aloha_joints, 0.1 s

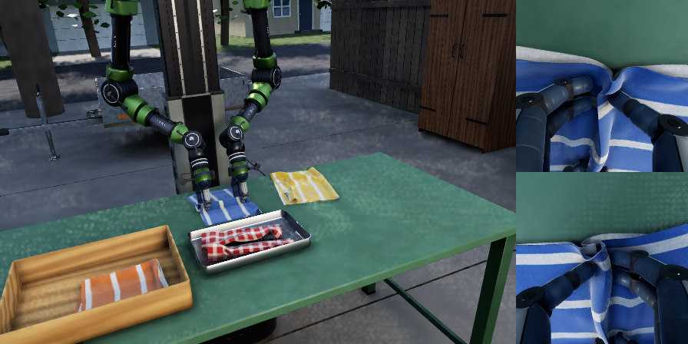R joints -46 -23 87 -42 -43 -108, 279 -90 16, -1 0 -100, -100 0 1, 15, tips 0 -16 142, 12 16 144, -12 17 144. L joints -51 -18 85 -40 -48 -106, 281 49 16, -3 -1 -100, 100 -1 -3, 16, tips 0 15 142, 12 -18 145, -12 -18 145. Torso joints 838. Base. Camera 1536 -370 673, -86 34 -39, 38 92 -5
[-0.892, -0.315, 1.478, -0.702, -0.831, -1.857, 0.12, 0.000, 0.015, 0.142, 0.012, -0.018, 0.145, -0.012, -0.018, 0.145, -0.795, -0.395, 1.527, -0.734, -0.751, -1.894, 0.12, 0.000, -0.016, 0.142, 0.012, 0.016, 0.144, -0.012, 0.017, 0.144, 0.838, 0.000, 0.000, 0.000]

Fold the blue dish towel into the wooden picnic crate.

[-0.892, -0.316, 1.478, -0.702, -0.831, -1.856, 0.23, 0.000, 0.024, 0.145, 0.012, -0.024, 0.147, -0.012, -0.023, 0.147, -0.792, -0.392, 1.523, -0.730, -0.753, -1.899, 0.23, 0.000, -0.024, 0.145, 0.012, 0.023, 0.146, -0.012, 0.023, 0.146, 0.837, 0.000, 0.000, 0.000]
